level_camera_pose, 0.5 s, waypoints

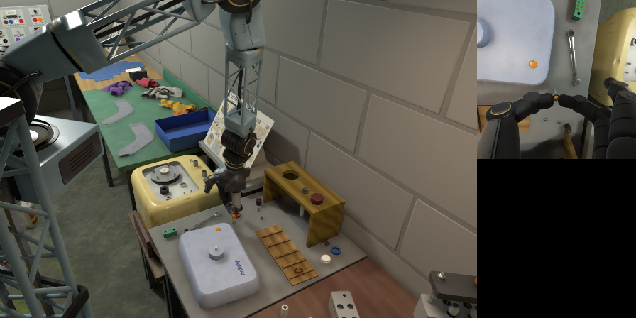R -39 769 958, -15 98 10, -46 -16 87, 5, tips 0 -16 158, 30 96 176, 0 13 160, -30 103 173. Camera 878, 0 52 85, 100 0 0
R490692489485598510454484587005t500500500i500500500m500500500r500500500

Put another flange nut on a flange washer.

R458695527483598504427484567000t500504498m500494497r500505497
